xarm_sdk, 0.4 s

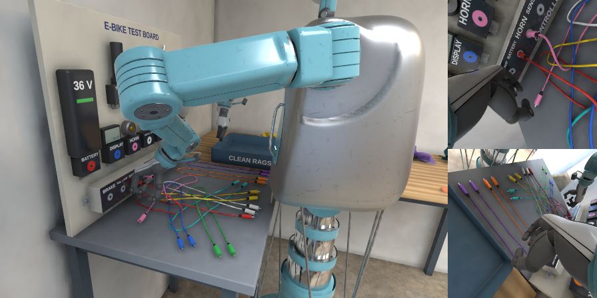R 408 -320 130, 17 -29 -94, -13 94 -31, 12, tips 17 28 106, 18 66 108, 6 43 74. L 481 179 60, 4 32 -95, -99 14 0, 12, tips 18 -28 106, 18 -66 108, 6 -43 74. Base. Camera 92 738 429, 26 -92 -30, -96 -29 4
right.set_servo_cartesian([407.5, -319.6, 130.1, -161.7, 7.3, -169.8])
right.set_gripper_position(107)
right.move_thumb(17.3, 27.8, 106.5)
right.move_index(17.7, 66.3, 107.9)
right.move_middle(6.3, 43.5, 74.0)
left.set_servo_cartesian([481.5, 179.4, 59.5, 180.0, 18.7, -98.0])
left.set_gripper_position(105)
left.move_thumb(17.7, -27.9, 106.1)
left.move_index(17.7, -66.0, 107.9)
left.move_middle(6.1, -43.5, 74.1)
base.move(0.0, 0.0, 0.0)

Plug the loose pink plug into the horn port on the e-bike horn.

right.set_servo_cartesian([407.3, -319.3, 130.1, -161.7, 7.3, -169.8])
right.set_gripper_position(112)
right.move_thumb(17.4, 27.4, 106.8)
right.move_index(17.6, 66.5, 108.0)
right.move_middle(6.0, 43.6, 74.7)
left.set_servo_cartesian([484.6, 192.6, 41.3, 180.1, 19.7, -82.7])
left.set_gripper_position(109)
left.move_thumb(17.7, -28.0, 106.2)
left.move_index(17.8, -65.9, 107.8)
left.move_middle(6.1, -43.4, 73.8)
base.move(0.2, 0.0, 0.0)
